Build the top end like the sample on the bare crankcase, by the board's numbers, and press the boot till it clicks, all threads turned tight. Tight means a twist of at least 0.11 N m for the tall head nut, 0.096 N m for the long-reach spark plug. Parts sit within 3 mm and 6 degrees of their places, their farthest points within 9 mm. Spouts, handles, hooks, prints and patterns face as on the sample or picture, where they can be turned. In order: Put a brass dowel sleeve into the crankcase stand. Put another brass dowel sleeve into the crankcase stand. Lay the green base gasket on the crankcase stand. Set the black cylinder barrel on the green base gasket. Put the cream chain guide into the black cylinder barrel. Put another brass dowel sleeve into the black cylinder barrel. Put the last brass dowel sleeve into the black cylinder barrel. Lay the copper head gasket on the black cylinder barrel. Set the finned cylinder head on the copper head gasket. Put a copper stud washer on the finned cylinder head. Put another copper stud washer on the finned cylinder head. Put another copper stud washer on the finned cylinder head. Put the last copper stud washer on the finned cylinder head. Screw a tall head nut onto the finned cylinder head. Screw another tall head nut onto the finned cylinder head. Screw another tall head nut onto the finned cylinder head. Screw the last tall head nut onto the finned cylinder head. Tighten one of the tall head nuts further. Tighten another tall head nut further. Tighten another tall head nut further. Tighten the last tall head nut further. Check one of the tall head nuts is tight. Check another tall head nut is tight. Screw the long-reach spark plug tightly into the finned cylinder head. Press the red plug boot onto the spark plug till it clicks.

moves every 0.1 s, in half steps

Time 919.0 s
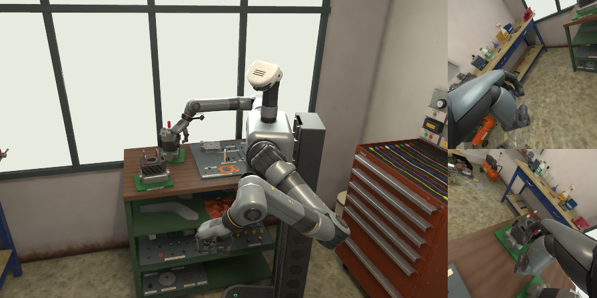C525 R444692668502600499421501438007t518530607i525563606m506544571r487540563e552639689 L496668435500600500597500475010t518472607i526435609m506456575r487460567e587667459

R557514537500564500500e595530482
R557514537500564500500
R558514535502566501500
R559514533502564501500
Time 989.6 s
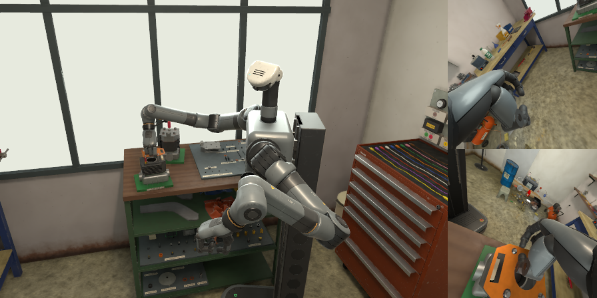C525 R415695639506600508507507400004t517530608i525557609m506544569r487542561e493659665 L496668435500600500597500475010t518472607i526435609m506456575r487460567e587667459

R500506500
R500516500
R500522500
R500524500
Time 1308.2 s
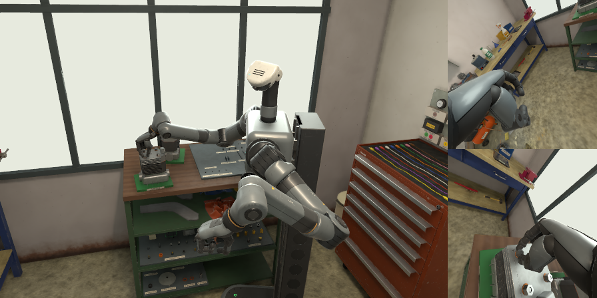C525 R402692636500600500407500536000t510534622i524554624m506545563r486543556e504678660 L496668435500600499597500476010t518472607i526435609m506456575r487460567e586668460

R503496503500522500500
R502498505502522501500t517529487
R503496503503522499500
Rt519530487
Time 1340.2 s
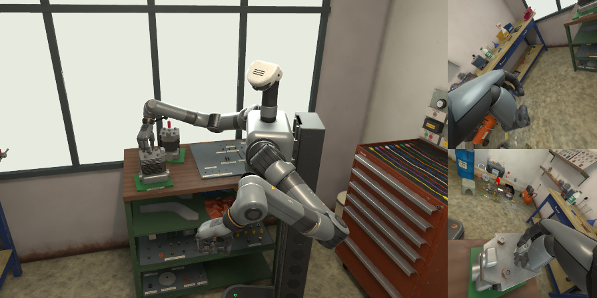C525 R407691647511599499466502406009t517529624i525564625m506544575r487540566e493659665 L497668435500600499597500476010t518472607i526435609m506456575r487460567e586668460

hold
hold
hold
R498502499502524501500t500503500i500498500
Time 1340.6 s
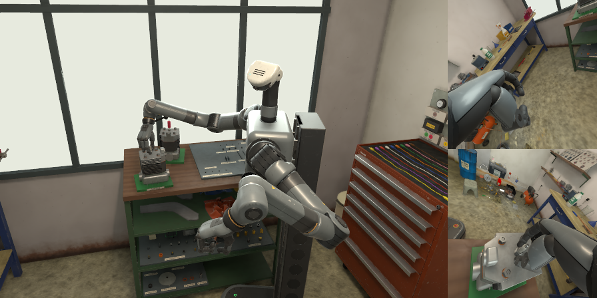C525 R407691647511599499467502406009t517529624i525564625m506544575r487540566e493659665 L497668435500600499597500476010t518472607i526435609m506456575r487460567e586668460

R499502497502546501500t500505500i500496500
R500502500499552502500t500505500i500496500
R502500501499544502500t501500500i499495500
R501500498500526500500t501502500i500499500
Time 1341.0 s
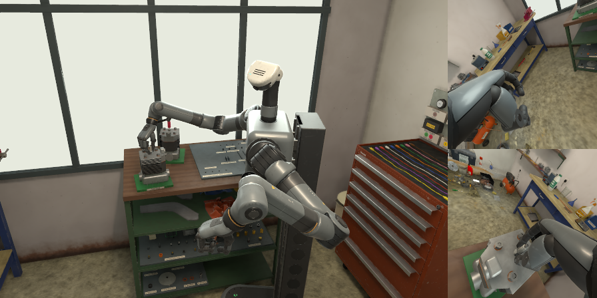C525 R407691647509599496438503422005t516531624i525561625m506544575r487540566e501664669 L497668435500600499597500475010t518472607i526435609m506456575r487460567e586668460

R501500498500512500500t502513496i499489496m500500498r500500499
R500500500500506500500t503525491i499480491m500500497r500500497
R500500500500506500500t503522492i499483492m500500497
R500500500500508500500t503522492i499483492m500500497r500500497
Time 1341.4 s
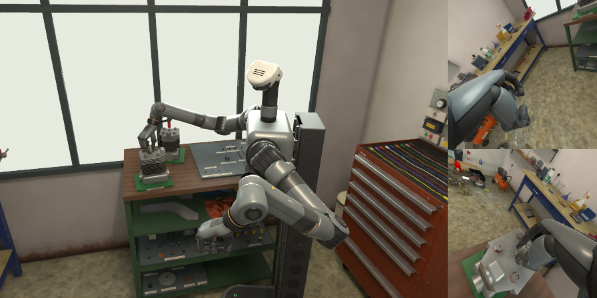C525 R407692647510599495433503426002t515533623i524558624m506544573r487540564e503664670 L497668435500600499597500475010t518472607i526435609m506456575r487460567e586668460

R497498501499510502500t505524491i498480491m500500497r500500497
R497498501499512502500t506522492i499481492m500500497
R497498501502514501500t506523491i498480491m500500497r500500497
R497498501502516501500t507526490i498478489m500500497
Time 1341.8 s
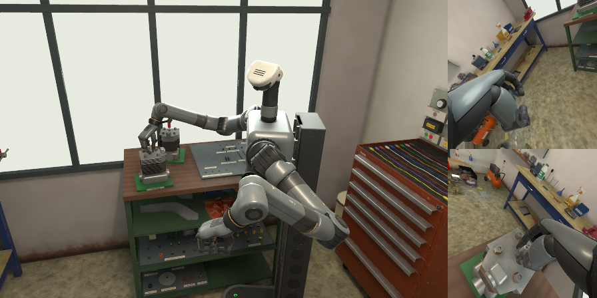C525 R407692647509599494426503433001t513534623i524558624m506544569r487540561e505666671 L497668435500600499597500476010t518472607i526435609m506456575r487460567e586668460

R497498501500516500500t508529488i498475487m500500497r500501497
R497498501500518500500t509530487i498474486m500500497
R497498501500520500500m500500497r500501498
R497498503499522502500r500501499
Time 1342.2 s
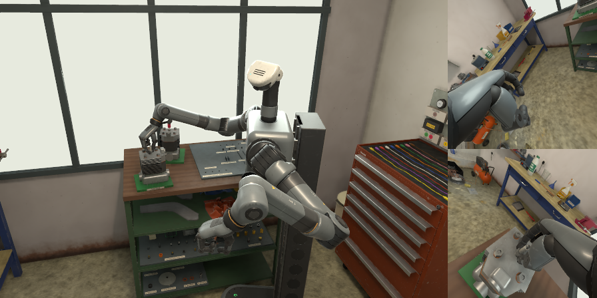C525 R407692647508599493417503444000t512534623i524557624m506544565r487541558e508667671 L497668435500600499597500476010t518472607i526435609m506456575r487460567e586668460

R497498503499522502500
R497498503502524501500t511530487m500501499r500501499
R497498503502524501500
R497498503500524500500
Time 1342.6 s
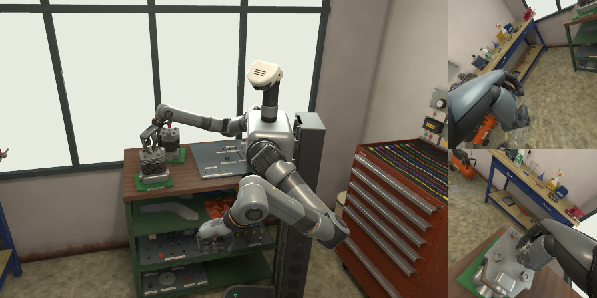C525 R407692647507599492409503459000t511535623i524557624m506545563r486543557e511668672 L497668435500600499597500476010t518472607i526435609m506456575r487460567e586668460

R497498503500524500500
R497498503501524503500t513530487
R499498504501524503500
R499498504500524500500
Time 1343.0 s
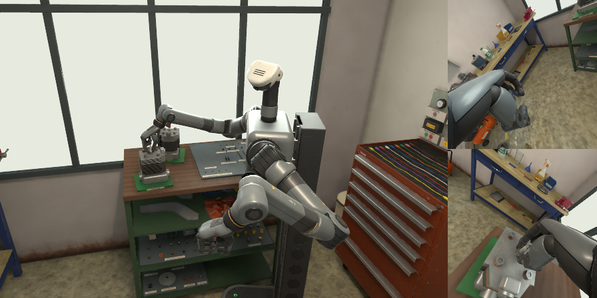C525 R408692647505599491404503473000t511535623i524557624m506545563r486543556e513670672 L497668435500600499597500476010t518472607i526435609m506456575r487460567e586668460

R497498503500524500500
R499498504502524501500
R499498504502522501500
R499498504500516500500
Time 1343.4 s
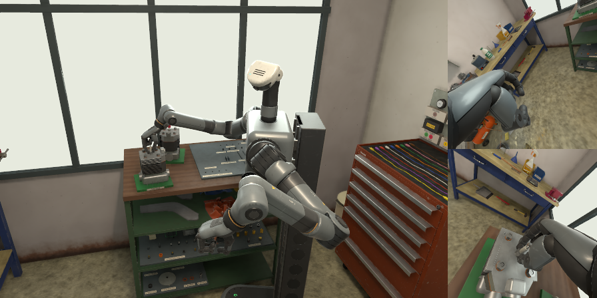C525 R408692647504599490401503490000t511535623i524557624m506545563r486543556e514671672 L497668435500600499597500476010t518472607i526435609m506456575r487460567e586668460

R499498504500512500500t515530486
R499498504500510500500
R499498504502510501500
R497498503502508501500
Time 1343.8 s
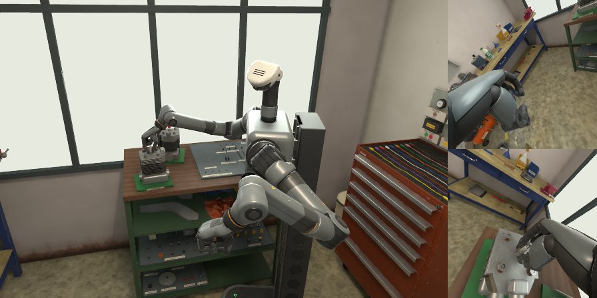C525 R408692647503599490400503499000t511535622i524557624m506545563r486543556e515672672 L497668435500600499597500476010t518472607i526435609m506456575r487460567e586668460

R497498503500508500500t516530486i498474485e501496504
R499498504500508500500
R499498504500510500500
R499498504500510500500
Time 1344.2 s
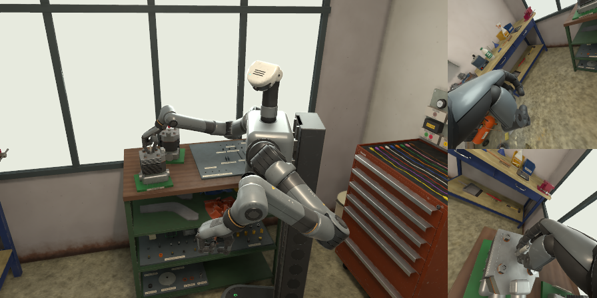C525 R408692647503599490400503504000t511535622i524557624m506545563r486543556e515672672 L497668435500600499597500476010t518472607i526435609m506456575r487460567e586668460

R499498504502508501500
R499498504502508501500
R499498504500510500500
R499498504500510500500t517530486
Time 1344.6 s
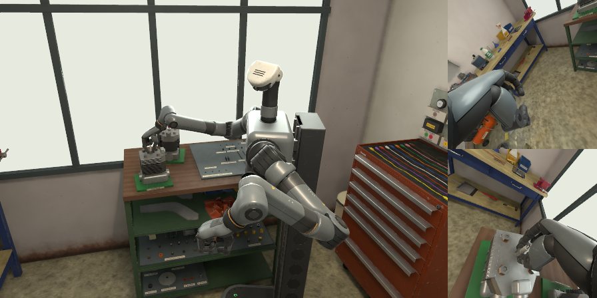C525 R408692647502599490401503510000t511535622i524557624m506545563r486543556e515672672 L497668435500600499597500476010t518472607i526435609m506456575r487460567e586668460

R499498504500510500500
R499498504500510500500
R499498504502508501500
R500500500500500500500
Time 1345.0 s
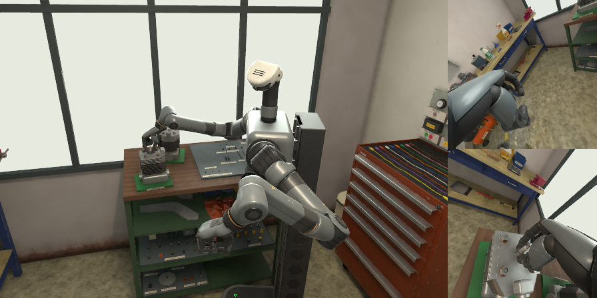C525 R408692647501599490401503516000t512535623i524557624m506545563r486543556e515673672 L497668435500600499597500476010t518472607i526435609m506456575r487460567e586668460

Rt518531485i498473485
hold
hold
hold
R499500502500494500500t515527489i498476488
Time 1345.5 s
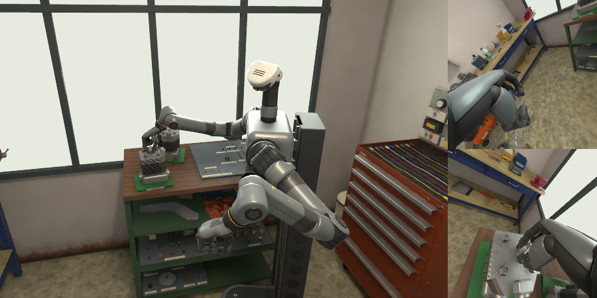C525 R408692647501599489401503514000t512535622i524557624m506545563r486543556e515673672 L497668435500600499597500475010t518472607i526435609m506456575r487460567e586668460

R497500501500488500500t507511497i499490496
R497500501500488500500t500499500i500501500
R499500502500490500500
R499500502500494500500t500499500i500502500
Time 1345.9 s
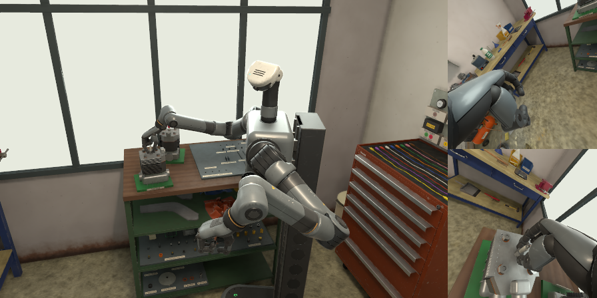C525 R408692647502599489400503505003t511533623i525559624m506545563r486543556e515672672 L497668435500600499597500476010t518472607i526435609m506456575r487460567e586668460

R500500500t501499500i500502500
R500496500t501496500i500504500m500500501r500500501
R500490500t504492500i501508500m500499505r500499505
R500478500t504493500m500500506r500497506
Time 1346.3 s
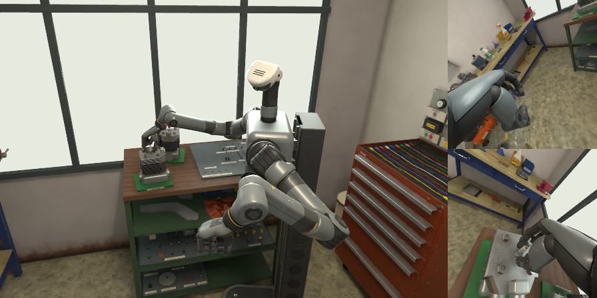C525 R408691647502599489400503504009t513529623i525563624m506545565r487542558e515671672 L497668435500600499597500476010t518472607i526435609m506456575r487460567e586668460

R500468500t503496501i500503501m500500506r500498507
R500462500t502500501i500501501m500500506r500499505
R500462500m500499505r500500504
R500472500t501501500
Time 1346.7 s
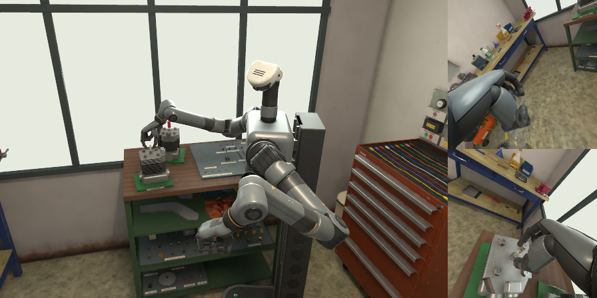C525 R408684647502599489400503505014t516525624i525567625m506544572r487540565e513669673 L497668435500600499597500476010t518472607i526435609m506456575r487460567e586668460

R501486498m500500502
R501494498
R500498500
hold
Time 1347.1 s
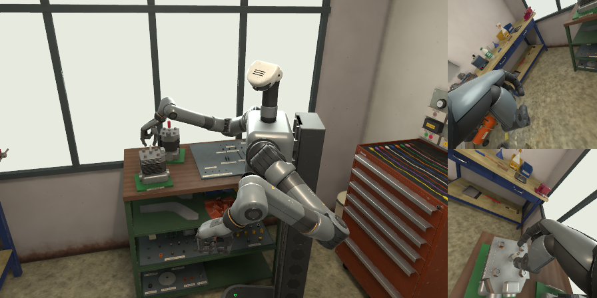C525 R408681647502599489400503504013t517526624i525567625m506544575r487540566e512668673 L497668435500600499597500476010t518472607i526435609m506456575r487460567e586668460

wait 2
Rt500496501i500506501
Rt500484502i502518502
Rt500472501i502527501
Rt501469498i503530498
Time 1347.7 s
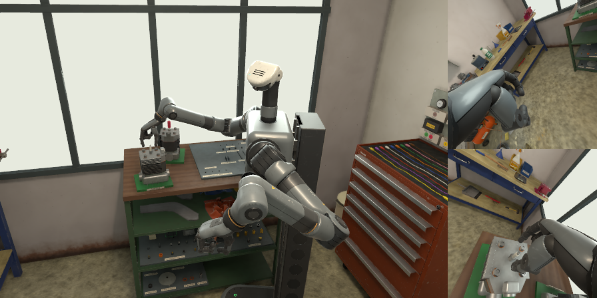C525 R408682647502599489400503504037t516511626i527584627m506544575r487540566e512668673 L497668435500600499597500476010t518472607i526435609m506456575r487460567e586668460

Rt500476496i502521496
Ri501511497
Rt500494498
hold
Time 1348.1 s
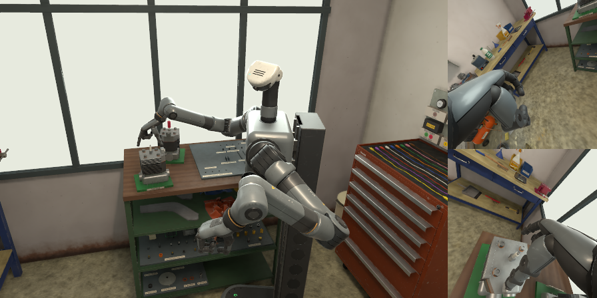C525 R408682647502599489400503504070t517488622i529605624m506544575r487540566e512668673 L497668435500600499597500476010t518472607i526435609m506456575r487460567e586668460

R501500503t500502501i499493502
R511502512t500508502i499487502
R527506526502500501500t500513502i499485500
R551512549504500501500t500512501i499489497
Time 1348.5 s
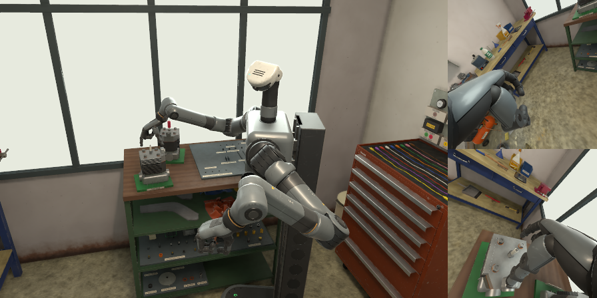C525 R410682650502599490400503504058t517493623i528593625m506544575r487540566e515668674 L496668435500600499597500476010t518472607i526435609m506456575r487460567e586668460

R571518569506500500500t500509500i499491491
R585520584508500501500i499489485
R590520588510502501500t500503496i499489487
R590522588512502502500t500507491i499490492
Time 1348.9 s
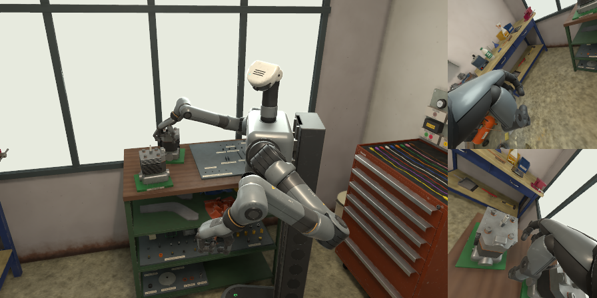C525 R427686667501600496400501505041t517503623i527578611m506544575r487540566e536669680 L497668435500600499597500475010t518472607i526435609m506456575r487460567e586668460

R589522586513500500500t500512485i499490498
R589522586513500500500t500510487i499495500
R590524590512502502500t500509492i499496500
R590524590512502502500t500509497
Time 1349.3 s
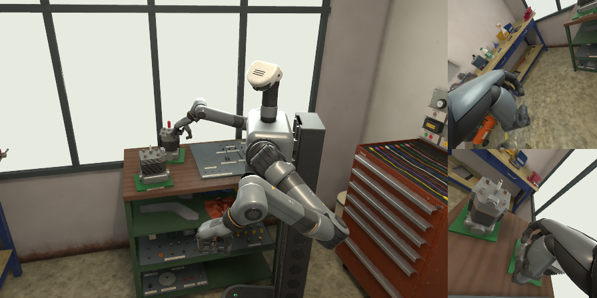C525 R446691687498600505400498506024t517516609i526569609m506544575r487540566e557670679 L497668435500600499597500475010t518472607i526435609m506456575r487460567e586668460

R590522590513500500500t500503499i500497499
R590522588515500501500t500505498i499492497m500500498r500500498
R590524588515502501500t500502500i500500501m500499500r500500501
R590524588512502502500t500503500i500502501m500500501r500500501
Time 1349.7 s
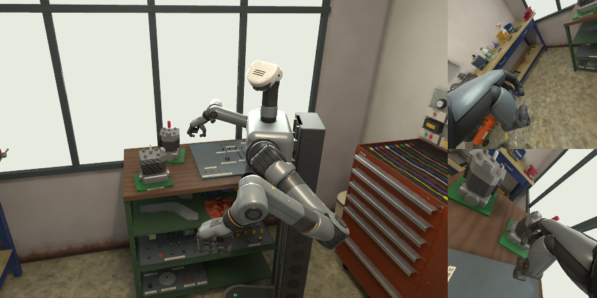C525 R466696706497599515400496506014t517523607i526564607m506544574r487540566e574671672 L497668435500600499597500476010t518472607i526435609m506456575r487460567e586668460

R590522588512502502500m500500501
R590522590513502500500t500501500
R590524590513502500500
R588524587512502502500
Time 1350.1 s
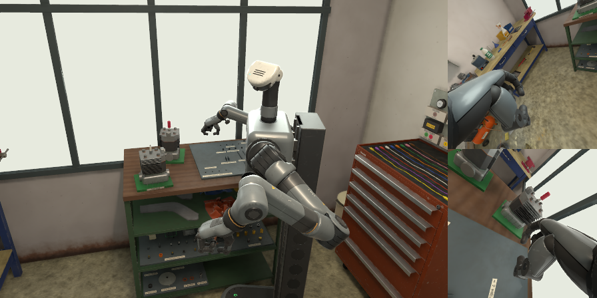C525 R485701726495597523400493507015t517525608i526567609m506544575r487540567e584671666 L497668435500600499597500476010t518472607i526435609m506456575r487460567e586668460

R590524588512502502500
R590524588513500500500
R588524587515500501500
R590524588514502503500
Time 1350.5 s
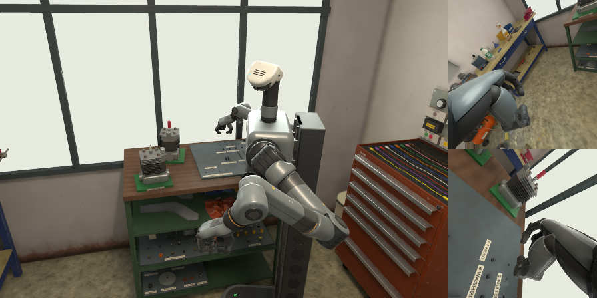C525 R502706743494595531401491507014t517525608i526567609m506544575r487540567e589670663 L497668435500600499597500476010t518472607i526435609m506456575r487460567e586668460

R589526586512502502500
R590528588512502502500
R588526587512500502500
R588528587513500500500
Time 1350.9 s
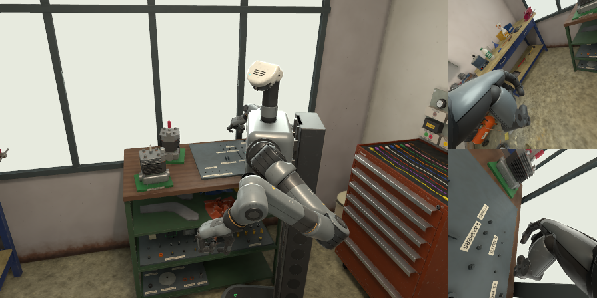C525 R524712765492591540401488507014t517525608i526567609m506544575r487540567e587670665 L497668435500600499597500476010t518472607i526435609m506456575r487460567e586668460

R585530584513502500500
R579534578510502501500
R565532564506500500500
R543526542
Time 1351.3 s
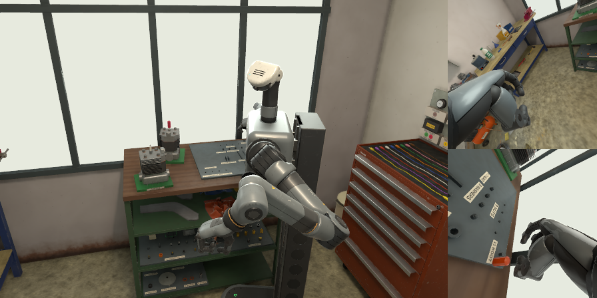C525 R541719782491588547401486507014t517525608i526567609m506544575r487540567e577667674 L497668435500600499597500475010t518472607i526435609m506456575r487460567e586668460

R523518520503502499500
R512512508
hold
R502502501
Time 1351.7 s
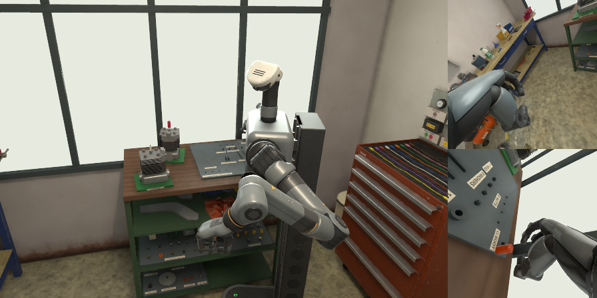C525 R544722785491587548401486507014t517525608i526567609m506544575r487540567e572665677 L497668435500600499597500476010t518472607i526435609m506456575r487460567e586668460

hold
hold
hold
R495514496
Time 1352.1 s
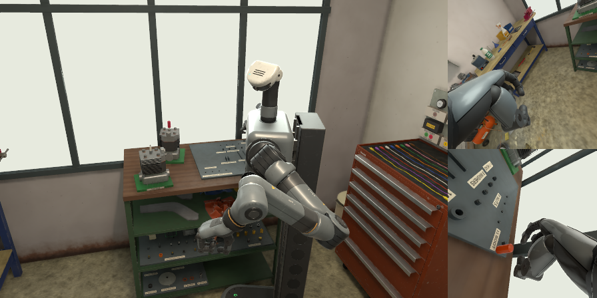C525 R544722785491587548401486507014t517525608i526567609m506544575r487540567e572665677 L497668435500600499597500476010t518472607i526435609m506456575r487460567e586668460

R492528493
R492536493
R495534496501498498500
R499526497
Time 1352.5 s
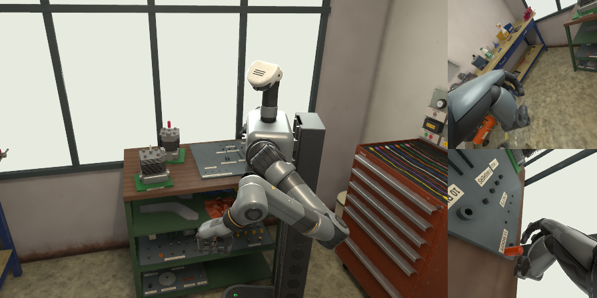C525 R542729784492587548401487507014t517525608i526567609m506544575r487540567e570667677 L497668435500600499597500476010t518472607i526435609m506456575r487460567e586668460

R501516498500500500500
R500510500
hold
R500502500
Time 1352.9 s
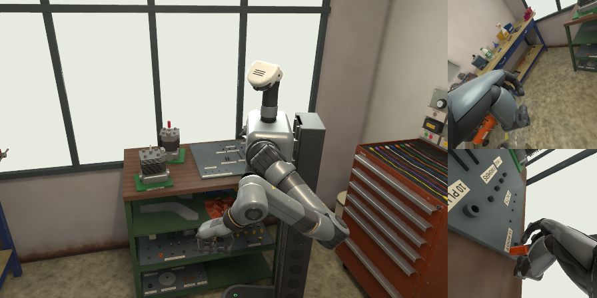C525 R542732784492587548401487507014t517525608i526567609m506544575r487540567e568667677 L497668435500600499597500476010t518472607i526435609m506456575r487460567e586668460

hold
hold
hold
hold
Rt500505500i500495500
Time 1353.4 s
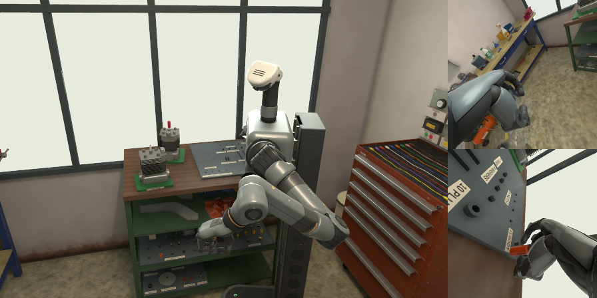C525 R542732784492587548401487507014t517525608i526567609m506544575r487540567e568667677 L497668435500600499597500476010t518472607i526435609m506456575r487460567e586668460

hold
Ri500495500
Ri500495500
Rt500502500i500495500
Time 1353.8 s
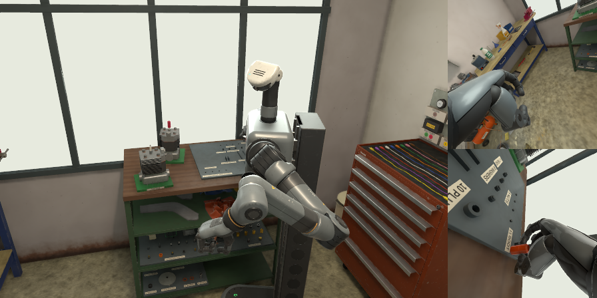C525 R542732784492587548401487507007t517529608i525562609m506544575r487540567e568667677 L497668435500600499597500476010t518472607i526435609m506456575r487460567e586668460

Rt500497500i500499500
Rt500501499i500498499m500500499r500500499
Rt501504497i500496497m500500497r500500497
Rt501508497i499494496
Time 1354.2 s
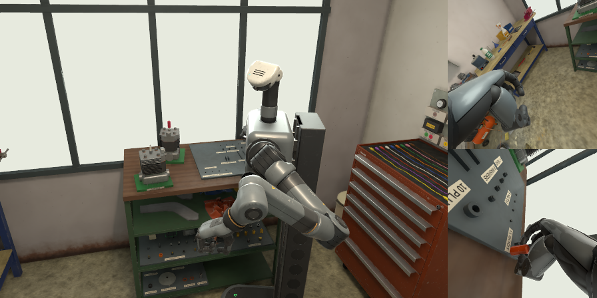C525 R542732784492587548401487507006t517529607i525560608m506544574r487540566e568667677 L497668435500600499597500476010t518472607i526435609m506456575r487460567e586668460

Rm500500497r500500497
Rt501508498i499493497m500500497r500500497
Rm500500497r500500497
Ri500492497m500500497r500500497
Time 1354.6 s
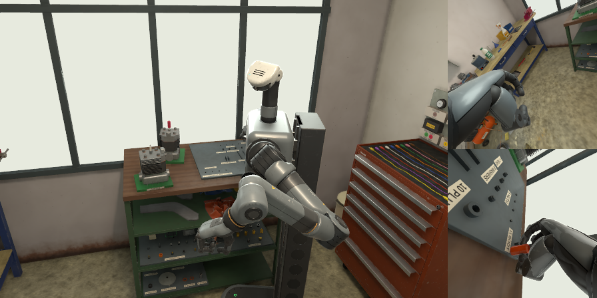C525 R542732784492587548401487507004t517531607i525559608m506544570r487540562e568667677 L497668435500600499597500476010t518472607i526435609m506456575r487460567e586668460

Rt502509497m500500497r500500497
R500498500i499491497m500500497
R500496500m500500497r500501497
R500490500m500500497
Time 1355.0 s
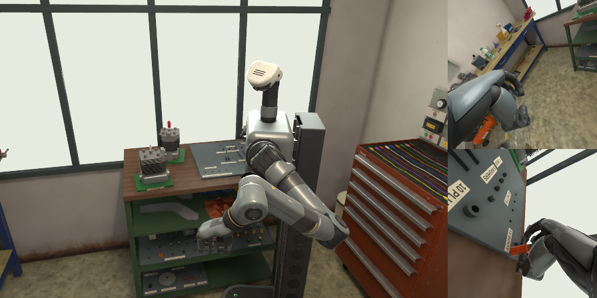C525 R542732784492587548401487507004t516531607i525558609m506544566r487541559e568668677 L497668435500600499597500476010t518472607i526435609m506456575r487460567e586668460

R498484499
R496478494i499492495m500501498r500501499
R489472488
R473468474
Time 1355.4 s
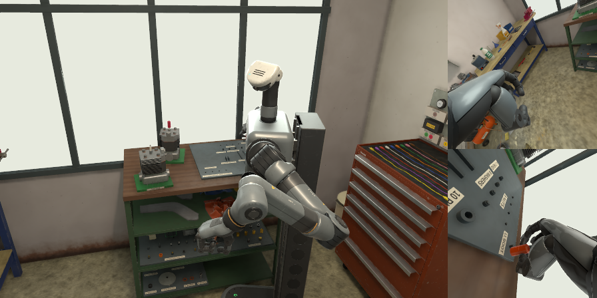C525 R542728783492587548401487507004t516531607i525558609m506545564r487542557e573669674 L497668435500600499597500476010t518472607i526435609m506456575r487460567e586668460

R449462453
R432458432
R420454420
R411454414e547506457
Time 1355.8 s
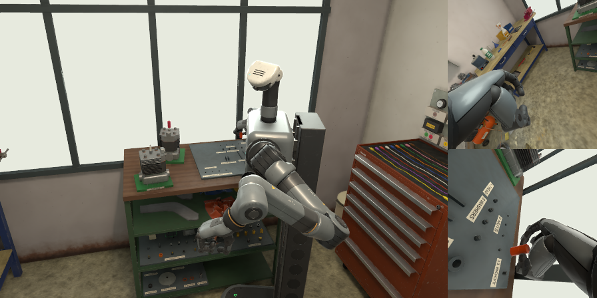C525 R529718769492588548401487507004t516531607i525558609m506545563r487542557e585673664 L497668435500600499597500476010t518472607i526435609m506456575r487460567e586668460

R408458411
R408462411499496502500
R409462414
R408462411
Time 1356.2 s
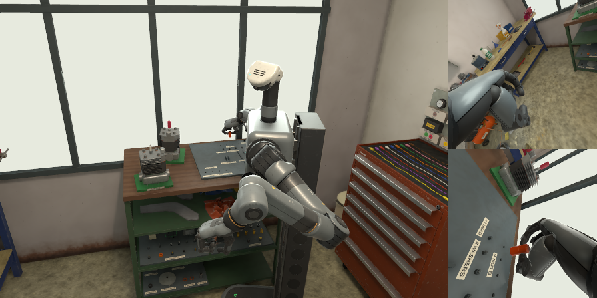C525 R509709750492587548401487506004t516531607i525558609m506545563r487542557e591675658 L497668435500600499597500476010t518472607i526435609m506456575r487460567e586668460

R410464410
R412464413
R411466414
R411466414
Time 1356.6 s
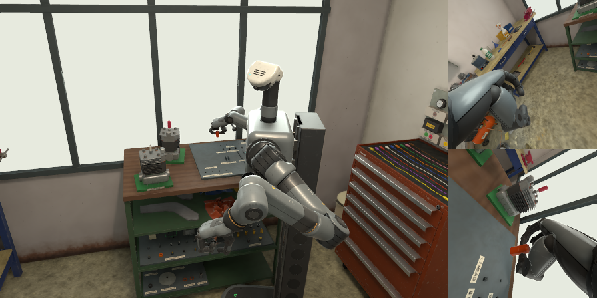C525 R490702731491588547401487506004t516531607i525558609m506545563r487542557e587679656 L497668435500600499597500476010t518472607i526435609m506456575r487460567e586668460

R410466412502498501500
R410466412
R410466412499498502500
R412468413
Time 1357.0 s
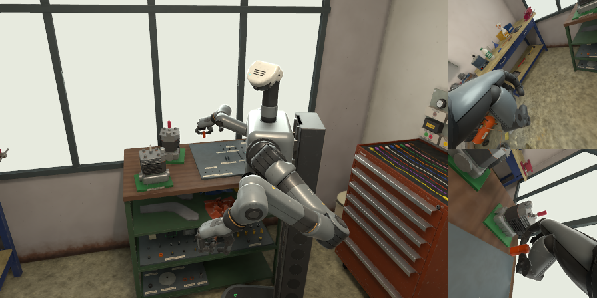C525 R473695714491587548401487505004t516531607i525558609m506545563r487542557e577684660 L497668435500600499597500476010t518472607i526435609m506456575r487460567e586668460

R412468413
R412468413
R410468412
R410470412499498502500
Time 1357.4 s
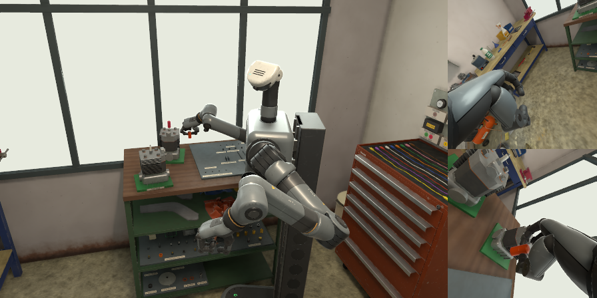C525 R451687693491587548401487505004t516531607i525558609m506545563r487542557e560686666 L497668435500600499597500476010t518472607i526435609m506456575r487460567e586668460

R410470410
R412472411498498499500
R410472412
R408472409499498502500
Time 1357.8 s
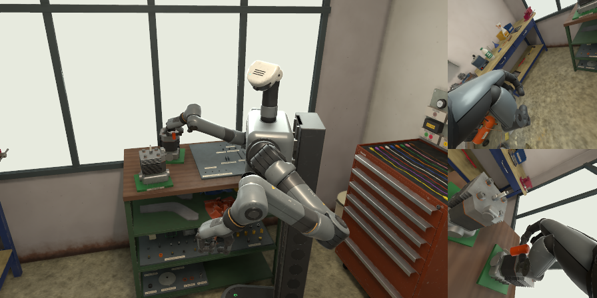C525 R432681673491587548401487504004t516531607i525558609m506545563r487542557e536685668 L497668435500600499597500476010t518472607i526435609m506456575r487460567e586668460

R410474410499498502500
R413478413
R423484423
R437490436t504509497r500501500
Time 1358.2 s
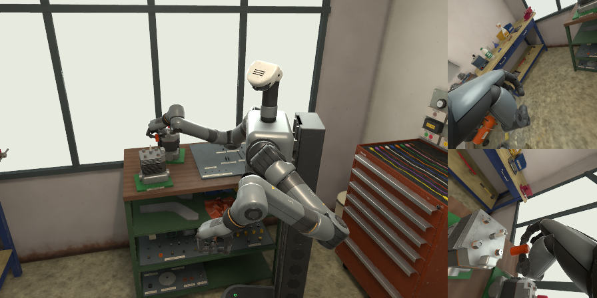C525 R413676655490587548401487503004t516531607i525558609m506545563r487542557e513682663 L497668435500600499597500476010t518472607i526435609m506456575r487460567e586668460

R461500461
R481506481
R492506491
R497502497
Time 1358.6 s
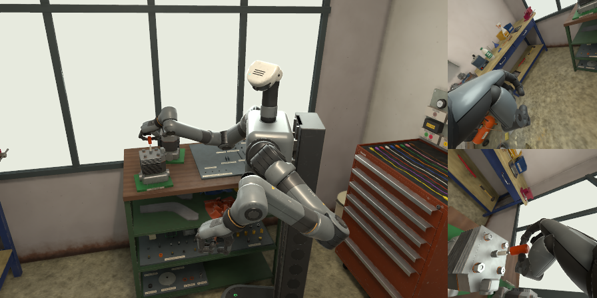C525 R407677648490587547401487503005t517530607i525558609m506545563r486543557e507681659 L497668435500600499597500476010t518472607i526435609m506456575r487460567e586668460

hold
hold
hold
hold
R501502503
